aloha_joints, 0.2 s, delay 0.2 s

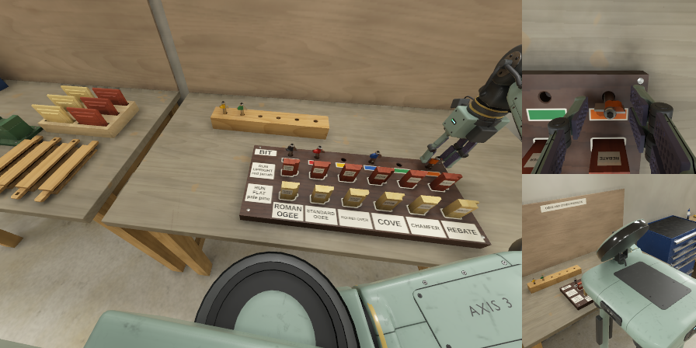R joints 79 102 -83 69 -82 99 -10, 679 -427 69, 2 -2 -100, 2 -100 2, 46. Torso joints 607. Base. Head 9 52. Camera 231 11 470, 61 9 -78, 15 -99 0
[1.371, 1.779, -1.451, 1.204, -1.436, 1.735, -0.168, 0.38, 0.607, 0.000, 0.000, 0.000, 0.150, 0.900]

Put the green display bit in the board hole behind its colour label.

[1.341, 1.852, -1.410, 1.185, -1.385, 1.802, -0.136, 0.44, 0.607, 0.000, 0.000, 0.000, 0.150, 0.899]
